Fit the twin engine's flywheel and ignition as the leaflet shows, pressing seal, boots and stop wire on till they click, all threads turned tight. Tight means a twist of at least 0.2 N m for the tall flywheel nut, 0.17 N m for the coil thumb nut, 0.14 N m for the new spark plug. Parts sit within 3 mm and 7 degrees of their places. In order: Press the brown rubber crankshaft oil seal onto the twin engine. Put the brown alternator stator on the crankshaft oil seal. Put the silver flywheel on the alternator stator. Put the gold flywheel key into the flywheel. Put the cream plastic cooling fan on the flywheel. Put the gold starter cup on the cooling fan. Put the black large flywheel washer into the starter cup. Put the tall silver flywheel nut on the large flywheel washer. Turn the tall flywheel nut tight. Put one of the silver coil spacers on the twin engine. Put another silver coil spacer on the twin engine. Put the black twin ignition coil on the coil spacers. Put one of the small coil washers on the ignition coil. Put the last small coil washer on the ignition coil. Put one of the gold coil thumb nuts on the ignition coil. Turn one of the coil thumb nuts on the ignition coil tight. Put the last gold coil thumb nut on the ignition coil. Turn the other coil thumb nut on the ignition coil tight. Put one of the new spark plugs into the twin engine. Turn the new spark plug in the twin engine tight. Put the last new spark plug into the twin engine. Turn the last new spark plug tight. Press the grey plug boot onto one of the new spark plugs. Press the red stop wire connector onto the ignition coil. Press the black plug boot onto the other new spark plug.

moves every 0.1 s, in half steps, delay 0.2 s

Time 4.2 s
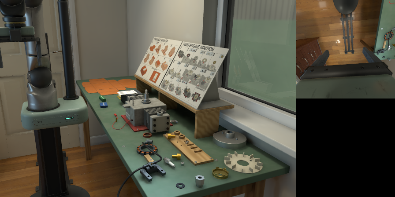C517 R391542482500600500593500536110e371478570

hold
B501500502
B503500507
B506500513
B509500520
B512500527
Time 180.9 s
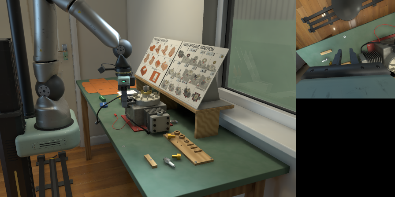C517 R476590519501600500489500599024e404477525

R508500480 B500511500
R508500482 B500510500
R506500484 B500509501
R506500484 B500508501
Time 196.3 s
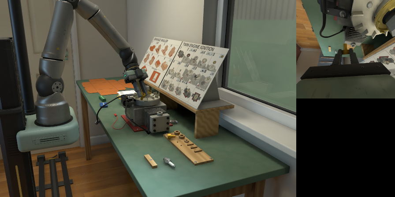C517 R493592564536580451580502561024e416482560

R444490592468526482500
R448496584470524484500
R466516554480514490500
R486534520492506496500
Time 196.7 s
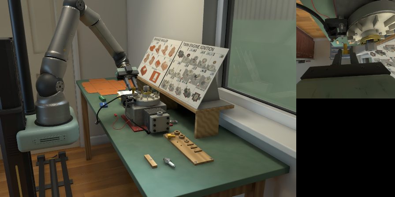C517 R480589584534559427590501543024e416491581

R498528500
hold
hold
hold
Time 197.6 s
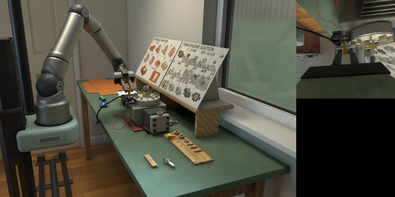C517 R476594591532550420593500536024e417498592

R500510500
R500512500
R500512500
R500508500
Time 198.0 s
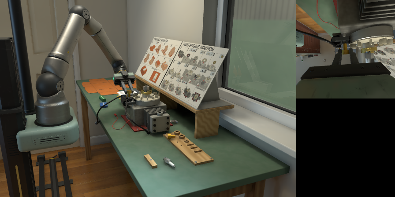C517 R476596592532549419593500537024e417500594

hold
R500500500
hold
hold
hold
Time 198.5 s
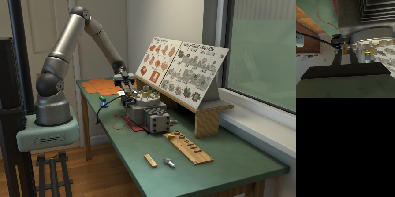C517 R476597592532549419593500536024e417500594

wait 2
R500500500502500502510
hold
R500500500500500500500
hold
R500500500508500504500
R500502500524500510500
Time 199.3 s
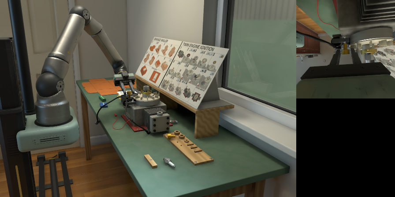C517 R476597592532550419593500536034e417500594

R500502498540500514500
R500502500550500518500
R498502502558500522500
R498502502564500526500
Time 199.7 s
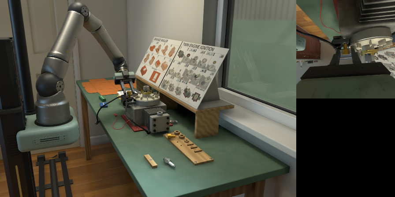C517 R476597592528564429593500537034e417494586

R498500502564500526500
R498500504560500524500
R500500504554500520500
R500500502546500516500
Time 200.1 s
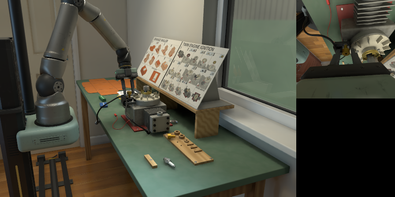C517 R475598592513593466593501537034e417484566

R500500502532500512500
R500500502514500506500
hold
R500500500
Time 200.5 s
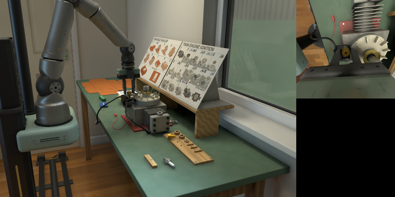C517 R475598593501600498593500537034e417481555

hold
R500500500500520500466
R498500500500552500500
R498500500500574500500
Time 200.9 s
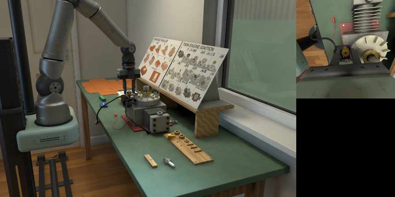C517 R475598593500600500594500535034e417481555

R500500500500582500500
R500500500500582500500
R500500500500582500500
R500500500500564500500
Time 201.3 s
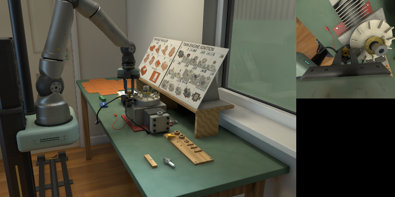C517 R475598593500600500598500480024e416481556

R500500500500530500500
hold
hold
R500500500500450500510
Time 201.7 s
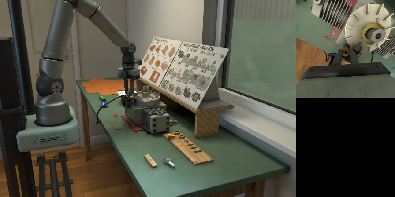C517 R475598593500600500584500446024e415481557

R500500500500402500500
R500500498500386500500
R500500500500384500500
R500500500500384500500
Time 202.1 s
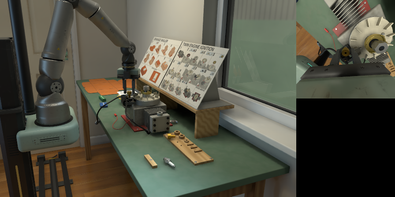C517 R475598593500600500600500490034e416481556

R500500500500384502500
R500500500500384502500
R500500500500384500500
R500500500500384500500
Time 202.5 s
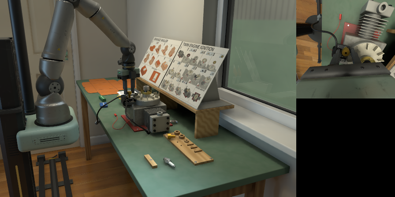C517 R475598593500600500570500571034e417481554

R500500500500384500500
R500500500500384500500
R500500500500384500500
R500500500500384500500
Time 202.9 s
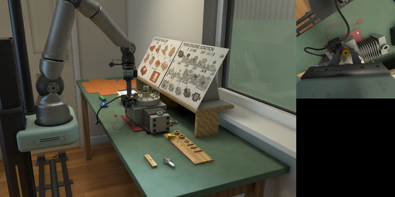C517 R475598593500600500489500599034e418481552

R500500500500384500500
R500500500500384500500
R502502500500384500500
R500500500500384500500
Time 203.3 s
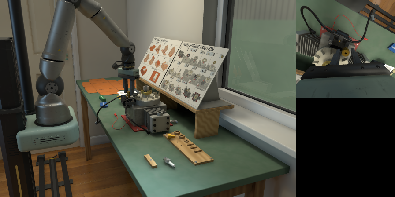C517 R475598593500600500416500555034e419481550

R500500500500384500500
R500500500500384500500
R500500500500384500500
R500500500500384500500
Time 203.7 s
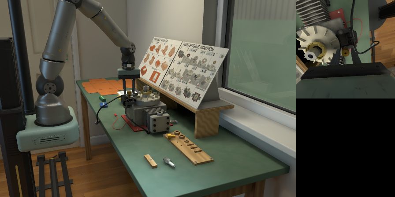C517 R475598593500600500405500470034e421481548

R500500500500384500500
R500500500500384500500
R500500500500384500500
R500500500500384500500
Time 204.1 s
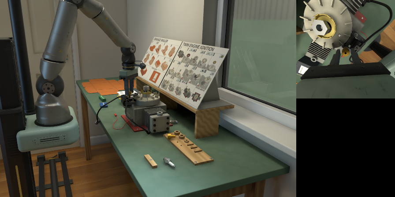C517 R475598593500600500463500407034e423481546

R500500500500392500500
R500500500500434500500
R500500500500478500500
hold
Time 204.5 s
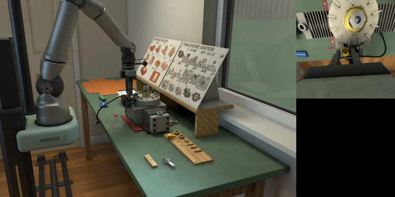C517 R475598593500600500542500409034e425482544

R500500500502500500500
hold
R500500500500500500500
R500500500500508500466
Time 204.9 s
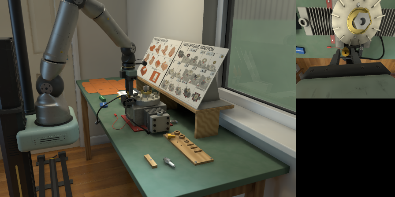C517 R475598593500600501546501411034e425482543

R500500500500546500500
R500500500500588500500
R500500500500608500500
R500500500500610500500
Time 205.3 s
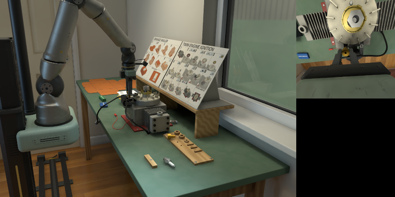C517 R475598593500600500524500403023e425482544

R500500498500610500500
R500500498500610500500
R500500498500610500500
R500500498500610500500
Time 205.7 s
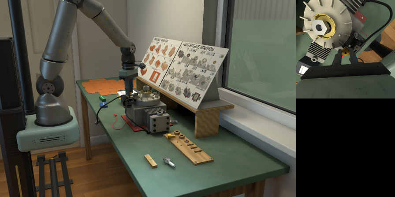C517 R475598593500600501443501418023e423481546

R500500498500610500500
R500500498500610500500
R500500498500610500500
R500500498500608500500
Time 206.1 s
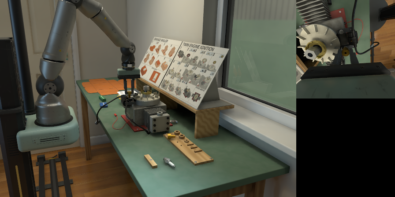C517 R475598593500600500401500487023e421481548

R500500498500608500500
R500500498500610500500
R500500498500610500500
R500500498500610500500
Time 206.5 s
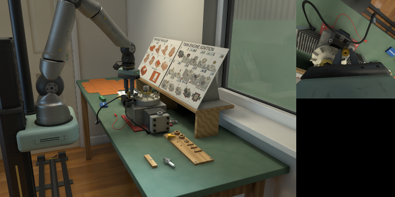C517 R475598593500600500423500564023e420481550

R500498498500610500500
R500498498500610500500
R500498498500610500500
R500498498500610500500
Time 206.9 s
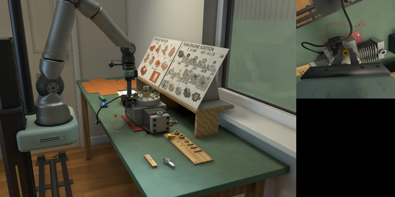C517 R475598593500600500497500600023e419481552

R498498500500610500500
R500498500500610500500
R500498500500610500500
R500498500500610500500
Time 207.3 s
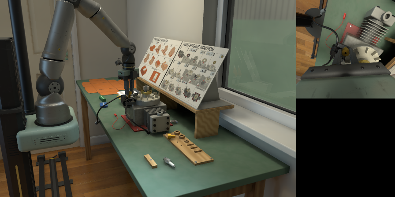C517 R475598593500600500572500569023e418481554

R500498500500610500500
R500498500500610500500
R500498500500610500500
R500498500500602500500
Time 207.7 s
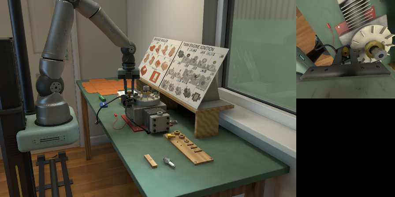C517 R475598593499600500600500492023e417481556

R500498500500562500500
R500498500500522500500
hold
hold
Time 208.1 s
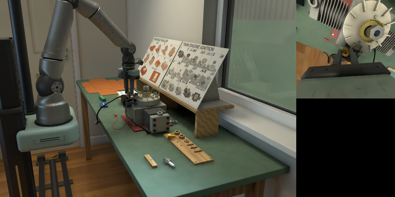C517 R475598593500600500579500438023e415481557

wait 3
R500496500
hold
hold
R500496500500454500510
R500496500500406500500
R500496500500390500500
R500500498500390500500
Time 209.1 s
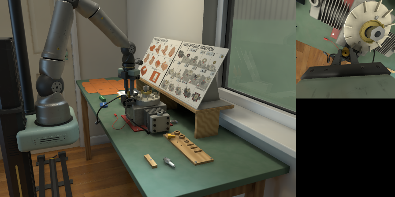C517 R475598593500600500586500449032e416481557

R500502498500390500500
R498502500500390500500
R500500500500390500500
R500500500500392500500
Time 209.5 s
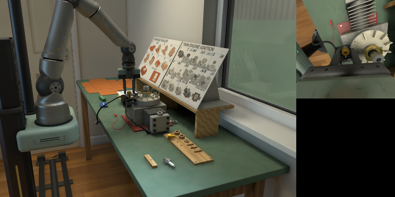C517 R475597592500600500595500530033e417481555

R500500500500392500500
R500500500500390500500
R500500500500390500500
R500500500500390500500
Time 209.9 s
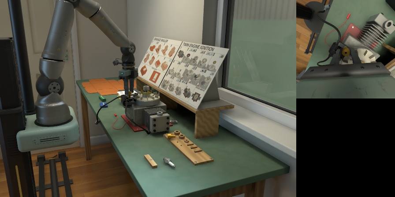C517 R475597593500600500542500591033e418481553

R500500500500390500500
R500500500498390500500
R500500500498392500500
R500500500500392500500
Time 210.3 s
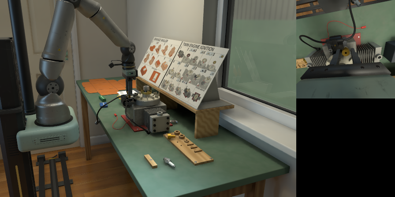C517 R475597593500600500460500592033e419481551

R500500500500390500500
R500500500500390500500
R500500500500390500500
R500500500500390500500
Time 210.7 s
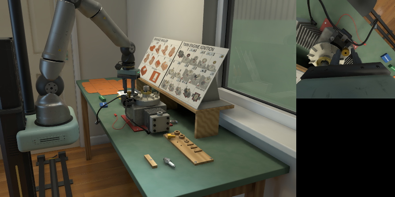C517 R475597593501600500405501532033e420481549

R500500500500390500500
R500500500500390500500
R500500500500390500500
R500500500500392500500
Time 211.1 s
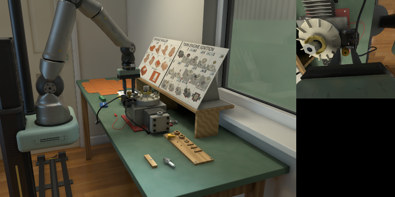C517 R475597593500600500413500451033e421481548

R500500500500392500500
R500500500500390500500
R500500500500390500500
R500500500500398500500
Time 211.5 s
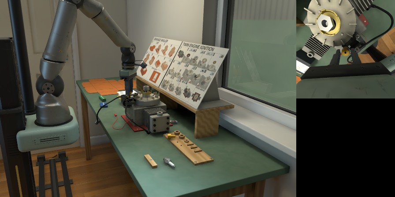C517 R475597593500600500478500403033e423481546

R500500500500438500500
R500500500500478500500
hold
hold
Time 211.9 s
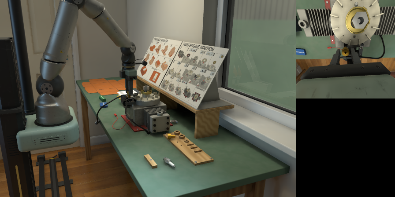C517 R475597593500600500545500411033e425482544

hold
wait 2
R500502500
hold
hold
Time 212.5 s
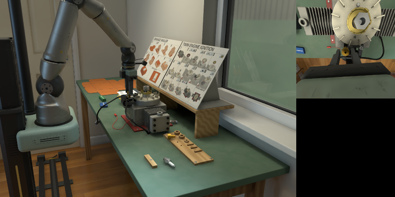C517 R475597593500600500546500411033e425482544

hold
R500500500500546500466
R500500500500592500500
R500500500500606500500
R500500498500608500500
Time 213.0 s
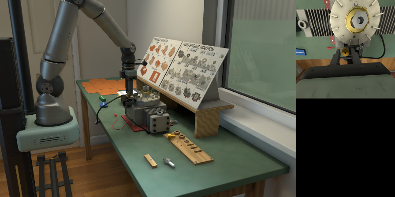C517 R475598592500600500533500406028e424482544

R500498498500608500500
R500498498500608500500
R500498498500608500500
R500498498500608500500
